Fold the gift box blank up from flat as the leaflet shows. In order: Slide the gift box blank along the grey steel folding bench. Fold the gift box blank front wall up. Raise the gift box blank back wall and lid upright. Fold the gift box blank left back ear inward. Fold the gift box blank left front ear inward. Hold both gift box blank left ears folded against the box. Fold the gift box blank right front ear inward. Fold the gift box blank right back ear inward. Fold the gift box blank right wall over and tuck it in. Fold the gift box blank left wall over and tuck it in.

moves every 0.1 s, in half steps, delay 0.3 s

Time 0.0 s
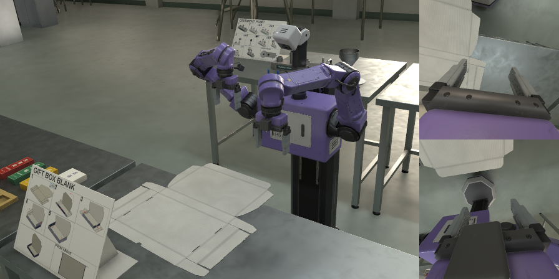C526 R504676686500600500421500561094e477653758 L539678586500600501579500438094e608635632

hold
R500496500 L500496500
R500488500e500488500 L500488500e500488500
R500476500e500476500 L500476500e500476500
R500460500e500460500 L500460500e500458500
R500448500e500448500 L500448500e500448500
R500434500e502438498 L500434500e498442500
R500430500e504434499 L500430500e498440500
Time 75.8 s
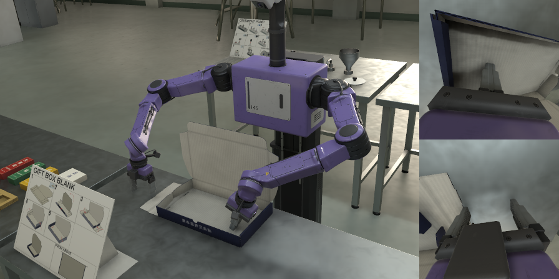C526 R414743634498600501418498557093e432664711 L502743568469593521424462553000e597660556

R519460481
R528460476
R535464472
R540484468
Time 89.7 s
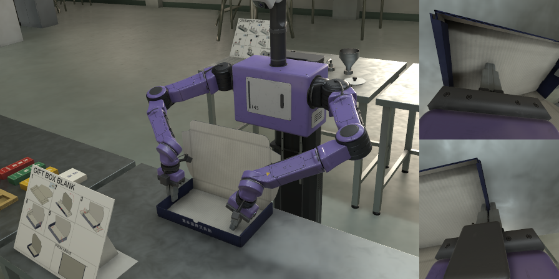C526 R446738611494600503418493557008e433665689 L502743568468592521424462553000e596660556

hold
hold
hold
hold
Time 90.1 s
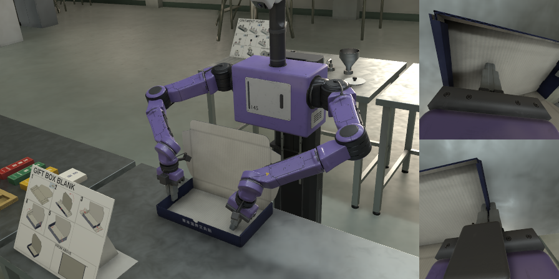C526 R446737611497600502418496557008e433664690 L502743568469593521424462553000e597660556

hold
R498502498498500498506
R498504498
R498506498497500495500
R498506498498500498506
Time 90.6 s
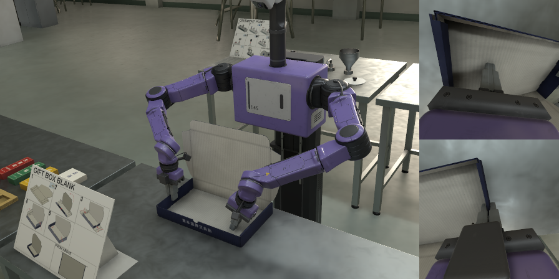C526 R446737611498600502418497557008e433665691 L502743568469593521424462553000e597660556

R498508498
R498510498500500500506
R498516498
R498524500
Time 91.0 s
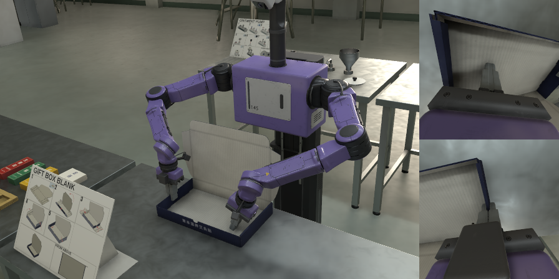C526 R446737611499600500418499557006e433665692 L502743568469593521424462553000e596660556

R496532501
R496540501
R495542503
R495544503
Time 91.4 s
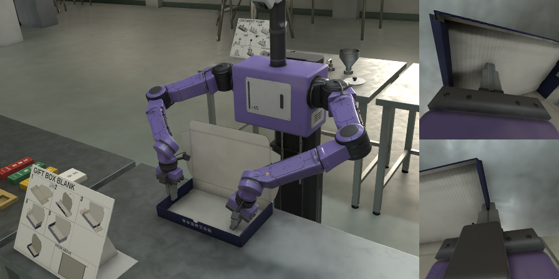C526 R446737611499600500418499557006e433665692 L502743568469593521424462553000e596660556

R495546503
hold
hold
hold
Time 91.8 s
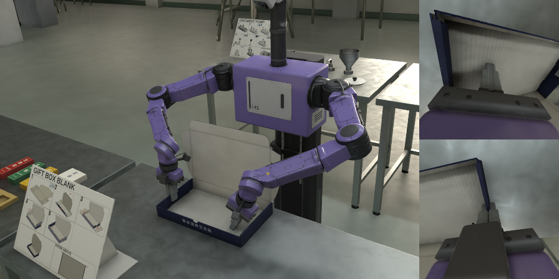C526 R446738611499600499418499557007e433665692 L502743568468592521424462553000e596660556

hold
hold
hold
R495542503504500499509
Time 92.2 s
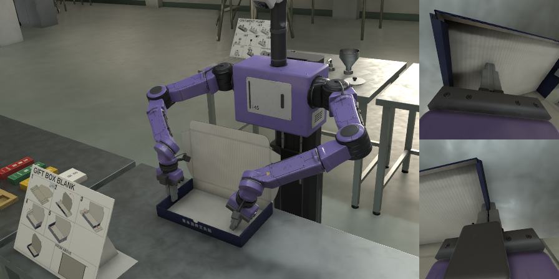C526 R446738611499600499418499557007e433665692 L502743568468592521424462553000e596661556

hold
R495544503
hold
hold
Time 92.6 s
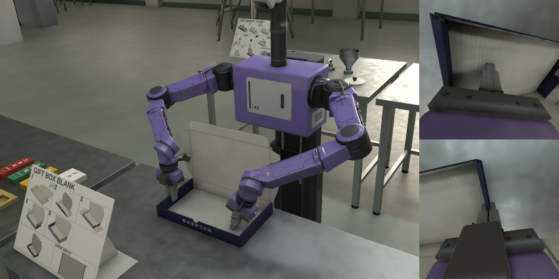C526 R446738611499600499418499557007e433665692 L502743568468592521424462553000e596661556

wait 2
R495544503504500501507
hold
R493544505
R493544505504500501500
R493544505506500501500
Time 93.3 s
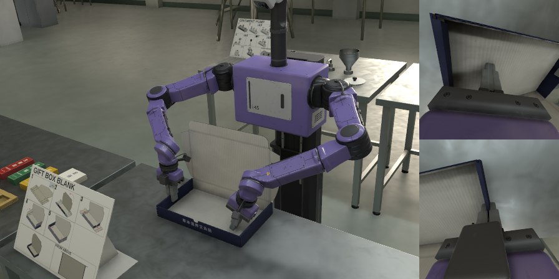C526 R446738611498600500418498557008e433665691 L502743568468592521424462553000e596661556

R493544505506500503500
hold
hold
hold
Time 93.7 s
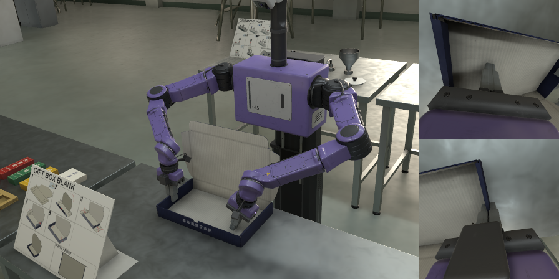C526 R446738611497600501418497557008e433665691 L502743568468592521424462553000e596661556

R493544505504500499504
hold
R493544505504500501500
R493544505506500503500
R491544507507500505500
R491544507507500505500e505518493
R491544507507500505500e505518493
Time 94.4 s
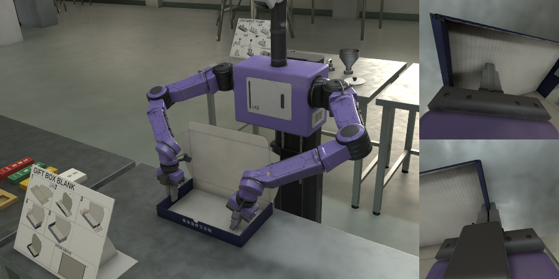C526 R446738611496600502418495557007e433665690 L502743568468592521425461553000e596661556

R488544508507500505500e505518493
Re505516493
hold
hold
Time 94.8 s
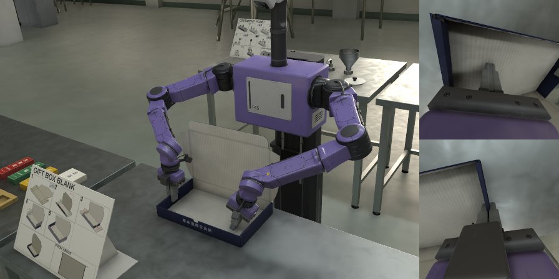C526 R446738611494600503418493557008e433665689 L502743568468592521425461553000e596661556

R491544507506502503500
hold
hold
hold
hold
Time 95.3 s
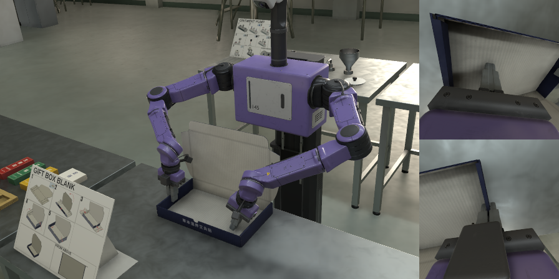C526 R446738611493600504418492557008e433665689 L502743568468592521425461553000e596660556

R493538505501500496509
R496530501498500489500
R498520500494500487500
R500512498494500487500
R498508498
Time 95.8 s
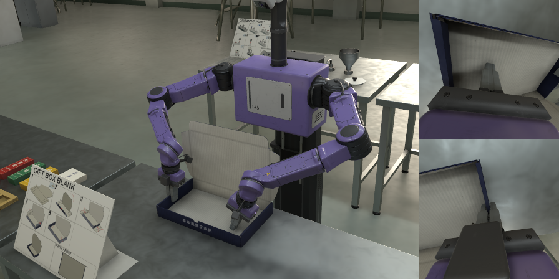C526 R446738611493600504418492557009e433665689 L502743568468592521424461553000e596660556

R498506498499500494520
R498502498
R499494496
R499488496
